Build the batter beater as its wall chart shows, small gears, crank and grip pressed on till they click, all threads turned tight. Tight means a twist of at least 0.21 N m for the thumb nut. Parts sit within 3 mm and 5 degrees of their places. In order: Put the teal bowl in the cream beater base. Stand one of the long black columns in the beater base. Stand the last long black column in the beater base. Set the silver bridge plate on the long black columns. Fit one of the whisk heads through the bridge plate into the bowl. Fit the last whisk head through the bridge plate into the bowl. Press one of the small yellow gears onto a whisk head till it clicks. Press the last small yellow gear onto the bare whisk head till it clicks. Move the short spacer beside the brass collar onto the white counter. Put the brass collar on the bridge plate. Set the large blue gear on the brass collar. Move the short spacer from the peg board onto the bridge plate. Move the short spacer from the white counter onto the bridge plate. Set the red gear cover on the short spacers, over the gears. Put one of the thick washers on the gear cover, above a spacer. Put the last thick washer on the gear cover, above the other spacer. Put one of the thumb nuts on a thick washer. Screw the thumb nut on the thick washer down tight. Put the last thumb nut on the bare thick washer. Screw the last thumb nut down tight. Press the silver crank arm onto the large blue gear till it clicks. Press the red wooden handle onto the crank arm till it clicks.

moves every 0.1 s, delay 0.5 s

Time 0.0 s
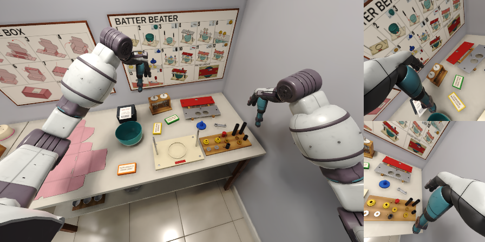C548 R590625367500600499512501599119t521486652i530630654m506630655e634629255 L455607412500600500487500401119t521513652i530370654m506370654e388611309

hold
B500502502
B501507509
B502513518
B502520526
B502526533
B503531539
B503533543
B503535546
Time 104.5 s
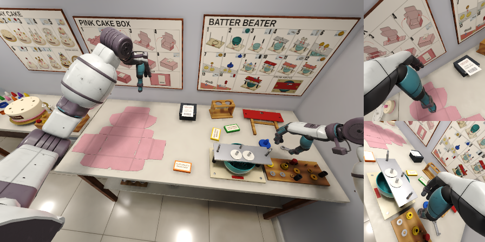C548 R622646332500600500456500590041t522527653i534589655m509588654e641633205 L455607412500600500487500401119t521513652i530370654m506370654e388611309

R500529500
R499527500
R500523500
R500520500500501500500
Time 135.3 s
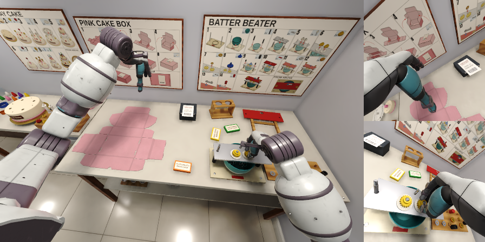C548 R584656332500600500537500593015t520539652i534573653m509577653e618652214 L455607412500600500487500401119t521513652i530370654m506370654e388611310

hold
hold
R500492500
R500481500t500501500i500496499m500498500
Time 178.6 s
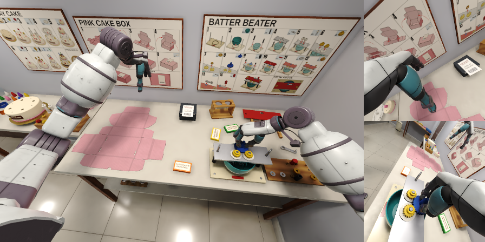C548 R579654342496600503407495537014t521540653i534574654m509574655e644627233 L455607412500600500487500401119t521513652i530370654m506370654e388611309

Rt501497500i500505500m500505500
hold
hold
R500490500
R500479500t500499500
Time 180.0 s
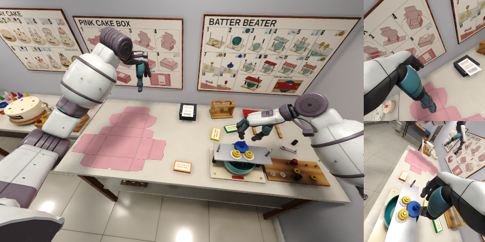C548 R582633340496600503408495538030t521533653i534583654m509583655e650618236 L455607412500600500487500401119t521513652i530370654m506370654e388611309

R550515481499509499500
R549515481499508499500
R550514480499508498500
R551514480499509498500
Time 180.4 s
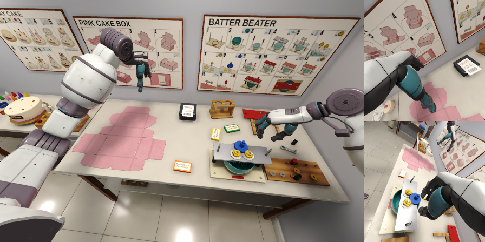C548 R600630333497600503412496548030t521533653i534583654m509583655e658610219 L455607412500600500487500401119t521513652i530370654m506370654e388611309

R550516480498509498500
R546522482498508499500
R540528485499506499500
R530534489499505498500
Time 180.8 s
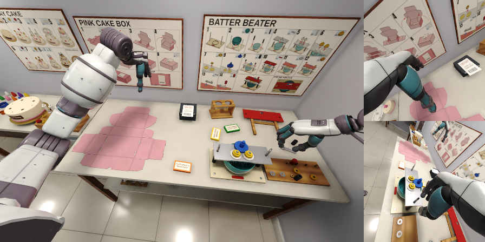C548 R622636325498600502419497559030t521533653i534583654m509583655e660607202 L455607412500600500487500401119t521513652i530370654m506370654e388611309

R521537492499503498500
R511539496499502499500
R505541498
R502538500
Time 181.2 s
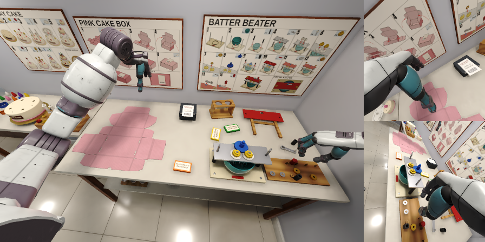C548 R642644317499600501427498568030t521533653i534583654m509583655e657609191 L455607412500600500487500401119t521513652i530370654m506370654e388611309

R500534500
R500526500
R500520500
R499513500
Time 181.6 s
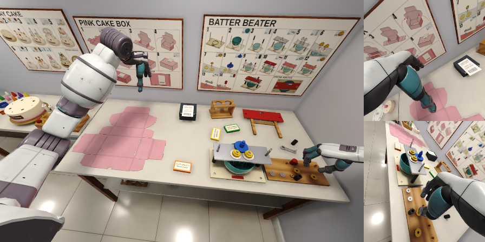C548 R650660313500600500430500571030t521533653i534583654m509583655e653614188 L455607412500600500487500401119t521513652i530370654m506370654e388611309

R499509500
R500504500
hold
hold
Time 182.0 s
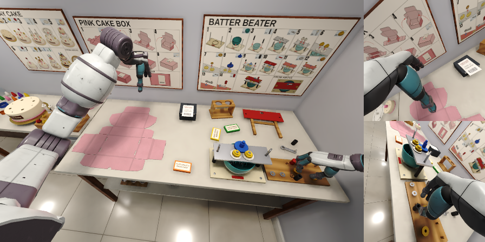C548 R650673313500600500430500571030t521533653i534583654m509583655e650619189 L455607412500600500487500401119t521513652i530370654m506370654e388611309

hold
hold
hold
hold
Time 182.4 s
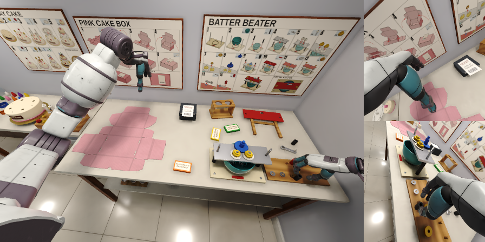C548 R650676313500600500430500571030t521533653i534583654m509583655e650619189 L455607412500600500487500401119t521513652i530370654m506370654e388611309

R501507500
R501514500
R500517500
R500516500
R500512500
R500508500
R500504500
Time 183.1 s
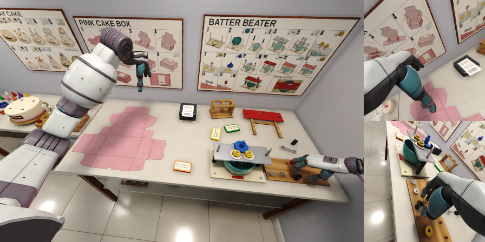C548 R650679313500600500430500571030t521533653i534583654m509583655e649620189 L455607412500600500487500401119t521513652i530370654m506370654e388611309

hold
hold
Rt500503500i500497500m500496500
Rt500504500i500496500m500495500
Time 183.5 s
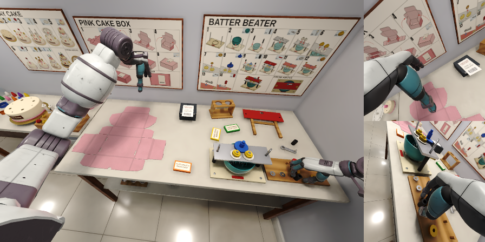C548 R650684313500600500430500571030t521533653i534583654m509583655e648622189 L455607412500600500487500401119t521513652i530370654m506370654e388611309

Ri500496500m500495500
Rt500503500i500496500m500495500
Rt500503500i500496500m500495500
Rt500503500i500496500m500495500
Rt500503500i500496500m500495500
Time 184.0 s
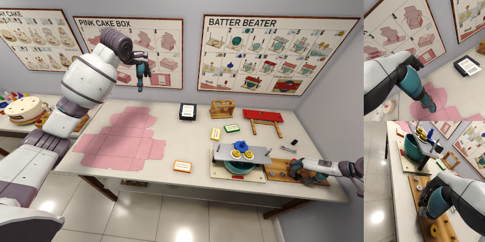C548 R650684313500600500430500571027t521534653i534582654m509581655e647623189 L455607412500600500487500401119t521513652i530370654m506370654e388611309

Rt500499500i500495500m500495500
Rt500501500i500499500m500499499
Rt501507498i499498499m500498498
Rt501514496i499497498m500496497
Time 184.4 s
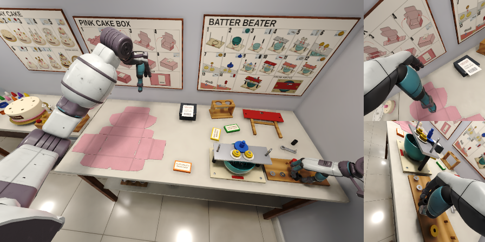C548 R650684313500600500430500571017t521538653i534576654m509574655e647623189 L455607412500600500487500401119t521513652i530370654m506370654e388611309

Rt501514496i499495498m500495498
Ri499494498m500494498
hold
Rt500507499i499496499m500496499
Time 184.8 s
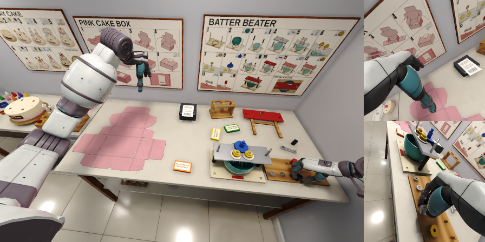C548 R650684313500600500430500571015t521537653i534574655m509571655e648623189 L455607412500600500487500401119t521513652i530370654m506370654e388611309

hold
hold
R500491500t500508498
R500480500
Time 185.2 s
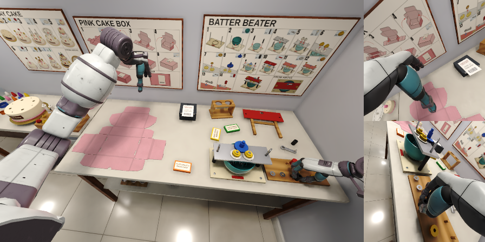C548 R650684313500600500430500571011t522541652i534574654m509571654e647623189 L455607412500600500487500401119t521513652i530370654m506370654e388611309

R500465500
R499455500
R499448500i499495499m499496498
R499446500t500510497m499495497
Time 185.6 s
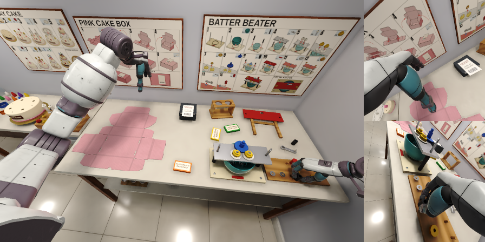C548 R650684313500600500430500571012t522540653i533574654m509571655e648622189 L455607412500600500487500401119t521513652i530370654m506370654e388611309

R500445500t500512496i499494498
R498445501
R491446502500498501500i499493498m500495498
R481451504500496500500
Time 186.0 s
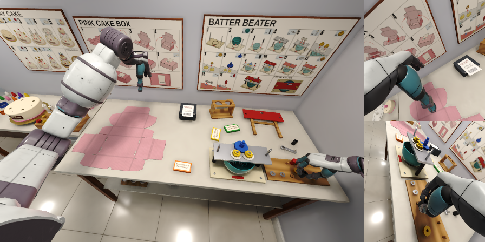C548 R650668313501600500430500571012t522540653i533574654m509571655e652616188 L455607412500600500487500401119t521513652i530370654m506370654e388611309

R467463508500494500500
R455477511499492501500
R449489513499490501500
R447496514500490500500
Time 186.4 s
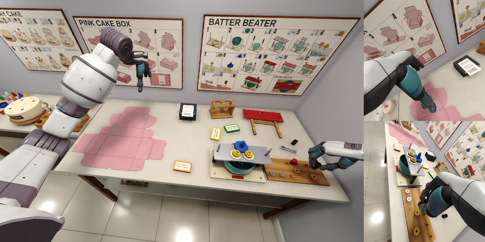C548 R649645313501600500430500571011t522541653i533574655m509571654e657608189 L455607412500600500487500401119t521513652i530370654m506370654e388611309

R446500514500490501500
R446500513500489501500
R446500514501489501500e496512535
R445501514501490501500e491520537
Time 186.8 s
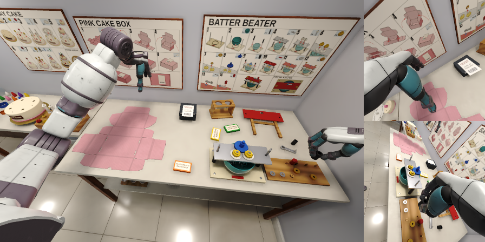C548 R634631317501600500423501564011t522541652i534574655m509571654e662602197 L455607412500600500487500401119t521513652i530370654m506370654e388611309

R444501514501490502500t499509498i499495498m500496499e486525541
R445500514500489501500t499510497i499494498m500495498e484525543
R446500514500489501500t499509497m500496498e480526545
R446500513500490501500t499507498i499496498m500497498
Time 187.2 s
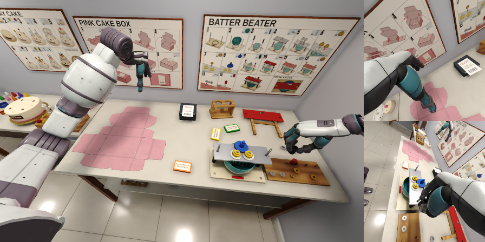C548 R612631322501600499414502551011t522541652i534574655m509571654e663601210 L455607412500600500488500401119t521513652i530370654m506370654e388611309

R445500513500490501500
R445500513501490500500
R446500513501490501500t499509498i500495499m500496499
R448501513500490501500t499508498i500496499m500497499
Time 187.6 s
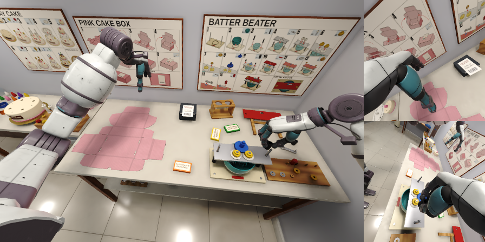C548 R589631328501600500407501537011t522541653i534574655m509571654e657611228 L455607412500600500488500401119t521513652i530370654m506370654e388611309

R456503511500492501500t499509498i499495499m499496499
R467507508500494500500t499508498i499496499
R482512504500496500500
R493514501t500507498m500496498
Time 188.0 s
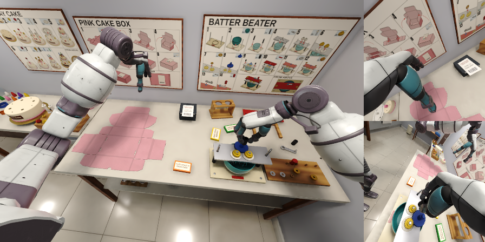C548 R566631334501600500403501523012t522540653i533574654m509571654e646620248 L455607412500600500488500401119t521513652i530370654m506370654e388611309

R499513500e496508494
R500509500
R500504500
hold
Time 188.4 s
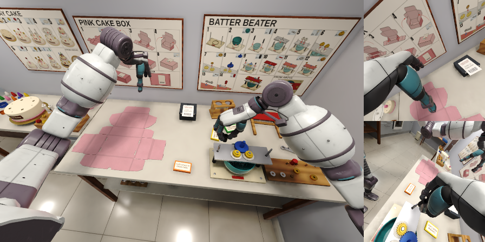C548 R549633338501600499401501512012t521541653i534574654m508572655e637624259 L455607412500600500487500401119t521513652i530370654m506370654e388611309

hold
hold
hold
hold
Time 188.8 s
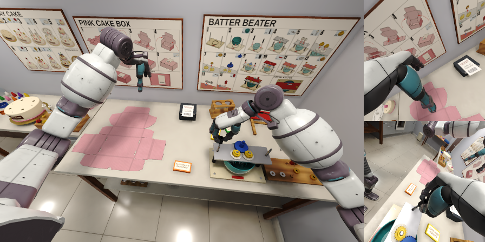C548 R548638338500600500401500511012t521541653i534574654m509571654e635627258 L455607412500600500487500401119t521513652i530370654m506370654e388611309

hold
R500504499500500501500
R501508499499500502500
R501509499499500502500
R501508499
R500507499
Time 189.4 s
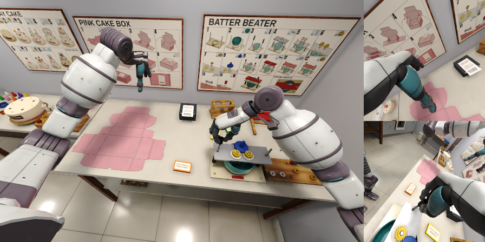C548 R548638338500600500401500511012t521541653i534574654m509571654e635627258 L455607412500600500487500401119t521513652i530370654m506370654e388611309

R500506500
hold
hold
R500500500
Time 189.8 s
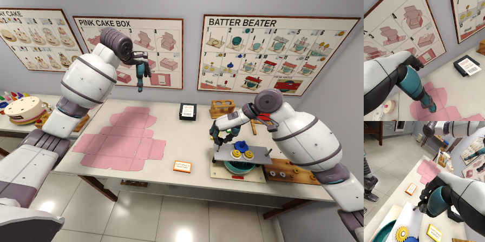C548 R548641338498600499401498511012t521541653i534574654m509571654e635628255 L455607412500600500487500401119t521513652i530370654m506370654e388611309

hold
R500501500
R500508500
R500516500
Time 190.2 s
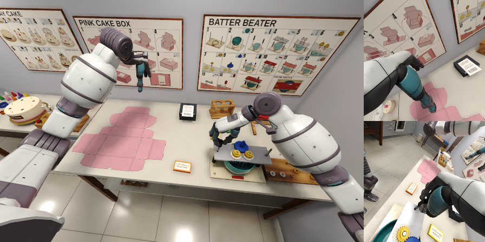C548 R548643338498600499401498511012t521541653i534574654m509571654e635628255 L455607412500600500487500401119t521513652i530370654m506370654e388611309

R500522500
R500523500
R500520500
R500514500
R501510500
R500508500t500506498i499497499m500498499
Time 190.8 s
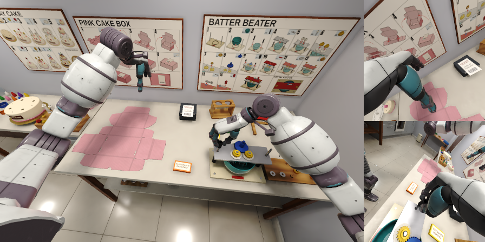C548 R548647338498600499401498511012t521541653i534574654m509571654e635630252 L455607412500600500487500401119t521513652i530370654m506370654e388611309

R500504500t500502500i500499500m500499500
Rt500499500i500501500m500501500
hold
Rt500499500i500501500m500501500
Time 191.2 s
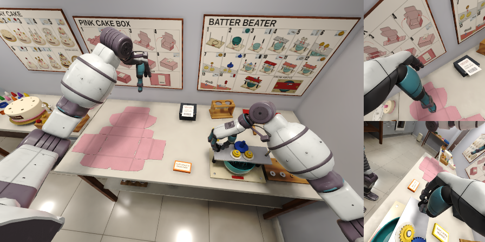C548 R548655338498600499401498511012t521541653i534574654m509571654e634631250 L455607412500600500487500401119t521513652i530370654m506370654e388611309

Ri500501500m500501500
Rt500497500i500503500m500504500
Rt500493500i500507500m500509500
Rm500509500
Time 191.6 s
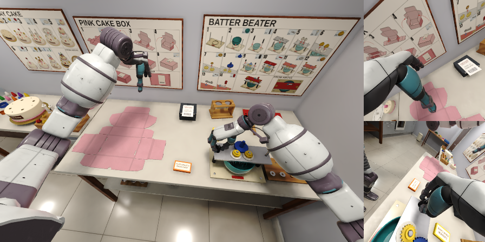C548 R548656338498600499401498511014t521539653i534575655m509572654e634632250 L455607412500600500487500401119t521513652i530370654m506370654e388611309

Rt500497500
hold
hold
hold
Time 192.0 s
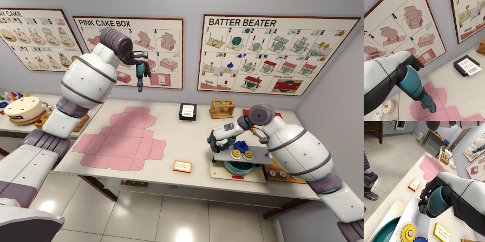C548 R548656338498600499401498511019t521537653i534577654m509575654e634632250 L455607412500600500487500401119t521513652i530370654m506370654e388611309

hold
R500491500
R500480500i500501500
R500465500
R501455500
R507449502500502500500
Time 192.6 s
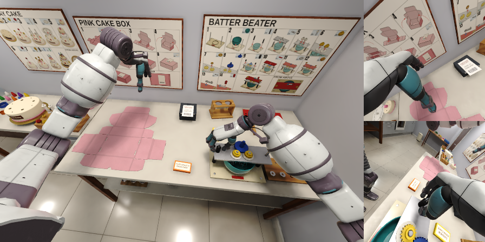C548 R548656338498600499401498511030t521533653i534582655m509583654e634632250 L455607412500600500487500401119t521513652i530370654m506370654e388611309

R516452504499505500500e508484511
R531469507499509500500e514486497
R545489510500513500500e520488482
R553508512500515500500
